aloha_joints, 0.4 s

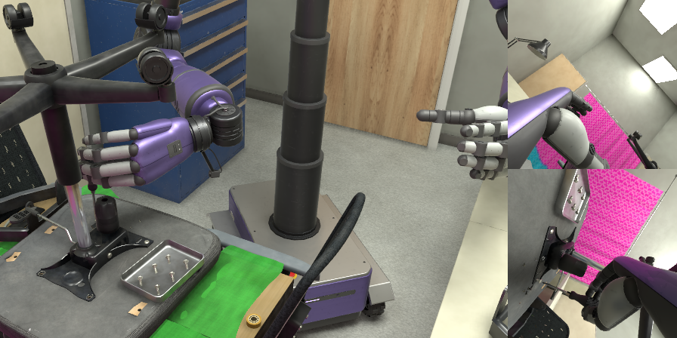R joints -9 17 -12 100 -70 -93 15, 445 -720 911, -44 -88 -19, 88 -47 10, 26, tips 26 56 217, 37 107 220, 8 109 219, -22 105 212, -48 107 191. L joints 33 27 -58 71 -1 41 126, 754 12 1080, -18 -98 10, -96 15 -24, 168, tips 26 18 216, 37 -182 218, 7 -183 219, -22 -184 213, -49 -181 180. Torso joints 688. Camera 1647 -705 1605, -81 26 -52, 29 96 2
[0.580, 0.478, -1.012, 1.237, -0.016, 0.709, 2.195, 1.00, 0.026, 0.018, 0.216, 0.037, -0.182, 0.218, 0.007, -0.183, 0.219, -0.022, -0.184, 0.213, -0.049, -0.181, 0.180, -0.159, 0.296, -0.205, 1.738, -1.226, -1.631, 0.270, 0.16, 0.026, 0.056, 0.217, 0.037, 0.107, 0.220, 0.008, 0.109, 0.219, -0.022, 0.105, 0.212, -0.048, 0.107, 0.191, 0.688]

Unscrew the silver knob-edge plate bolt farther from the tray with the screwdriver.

[0.580, 0.479, -1.012, 1.237, -0.016, 0.709, 2.195, 1.00, 0.026, 0.018, 0.216, 0.037, -0.182, 0.218, 0.007, -0.183, 0.219, -0.022, -0.184, 0.213, -0.049, -0.181, 0.180, -0.160, 0.296, -0.203, 1.735, -1.226, -1.629, 0.274, 0.07, 0.028, 0.083, 0.208, 0.036, 0.087, 0.213, 0.008, 0.103, 0.217, -0.022, 0.103, 0.212, -0.048, 0.107, 0.191, 0.688]
